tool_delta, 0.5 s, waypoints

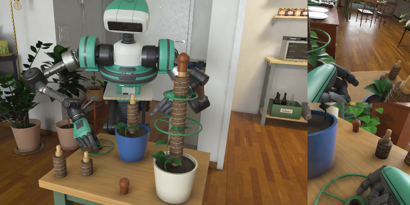R -227 501 933, 49 87 8, 16 0 -99, 32, tips 15 13 125, 15 76 126, 6 43 74, -10 40 66, -22 39 60. L 17 303 867, -71 69 15, 21 1 98, 50, tips 15 -2 124, 15 -91 126, 6 -44 72, -10 -40 63, -21 -39 56. Base. Camera 516, 1 30 95, 100 -4 0

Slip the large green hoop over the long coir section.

R500500500500500500487t499508500i500489500m500500500l500500500 L382513463512478484499t500499500i500500500m500501503r500500502l500500502
